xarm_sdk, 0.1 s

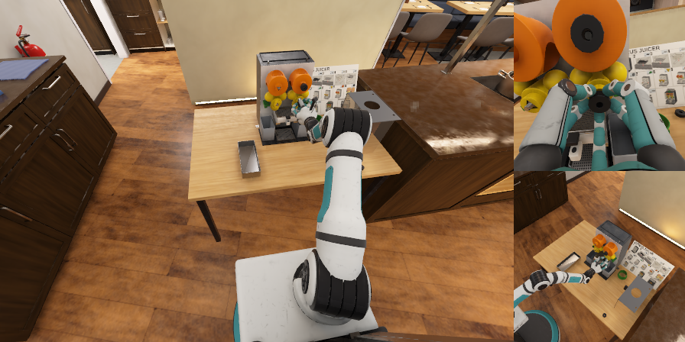R 897 -198 235, 100 0 0, 0 -47 -88, 29, tips 0 -22 146, 21 -7 146, 14 18 146, -14 18 145, -21 -7 146. Base. Head -9 52. Camera 18 174 823, 61 -9 -78, -15 -99 0
arm.set_servo_cartesian([897.4, -198.1, 235.4, -89.8, -28.0, -90.1])
arm.set_gripper_position(157)
arm.move_thumb(0.0, -22.3, 146.0)
arm.move_index(21.0, -7.1, 145.5)
arm.move_middle(13.6, 18.2, 145.9)
arm.move_ring(-13.5, 18.4, 145.5)
arm.move_little(-21.0, -6.5, 146.1)
base.move(0.0, 0.0, 0.0)
head.move(-8.6, 51.5)

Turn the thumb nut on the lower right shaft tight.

arm.set_servo_cartesian([896.6, -198.6, 235.2, -89.8, -28.0, -90.2])
arm.set_gripper_position(171)
arm.move_thumb(0.0, -23.9, 145.2)
arm.move_index(21.6, -6.8, 145.3)
arm.move_middle(14.1, 20.0, 145.3)
arm.move_ring(-13.3, 19.2, 145.2)
arm.move_little(-21.6, -6.3, 145.7)
base.move(0.0, 0.1, 0.0)
